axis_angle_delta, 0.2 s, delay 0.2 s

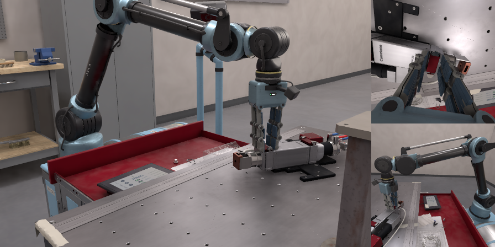R 98 771 85, -1 0 -100, 91 -42 -1, 28. Camera 843 1288 384, -64 -72 -27, -74 67 -1

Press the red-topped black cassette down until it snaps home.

position: 0.0 0.0 0.9; rotation: -0.01 0.03 -1.00 0.7
